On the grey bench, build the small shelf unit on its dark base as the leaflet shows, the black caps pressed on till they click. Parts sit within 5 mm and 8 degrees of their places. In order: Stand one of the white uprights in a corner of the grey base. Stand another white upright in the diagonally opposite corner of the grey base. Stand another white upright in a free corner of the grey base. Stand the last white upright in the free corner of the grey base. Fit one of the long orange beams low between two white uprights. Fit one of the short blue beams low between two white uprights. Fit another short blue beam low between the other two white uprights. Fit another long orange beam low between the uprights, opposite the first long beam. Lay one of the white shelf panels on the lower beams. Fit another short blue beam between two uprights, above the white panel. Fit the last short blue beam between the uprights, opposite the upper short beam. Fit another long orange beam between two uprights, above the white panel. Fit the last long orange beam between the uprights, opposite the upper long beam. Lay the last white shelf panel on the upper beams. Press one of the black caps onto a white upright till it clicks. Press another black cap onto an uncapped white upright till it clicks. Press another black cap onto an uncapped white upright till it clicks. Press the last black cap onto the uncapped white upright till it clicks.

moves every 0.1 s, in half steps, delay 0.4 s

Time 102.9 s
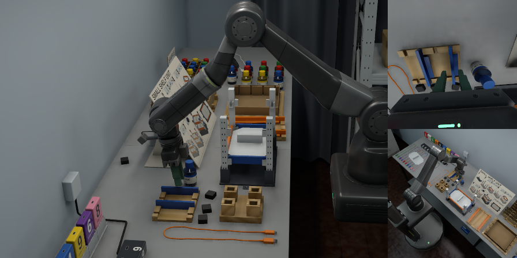C525 R481723631514599498516500599028e532595610

hold
hold
hold
hold
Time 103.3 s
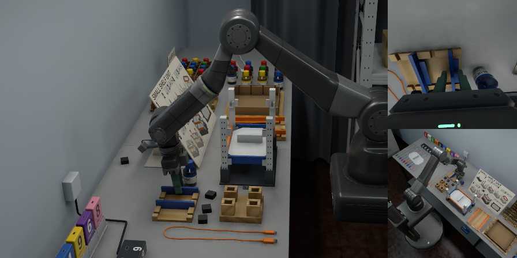C525 R481729632514599498515500599016e528600610

R502488501
R502474501
R503452500
R503434500
R509430501
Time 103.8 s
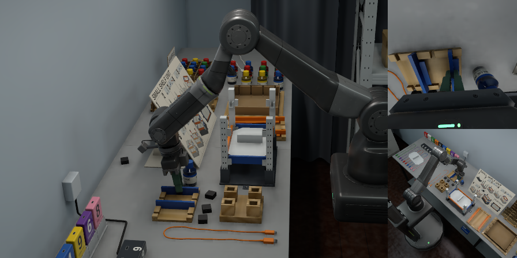C525 R481729631514599498515500599007e528600610

R519430504
R541422507
R564410514
R577404516
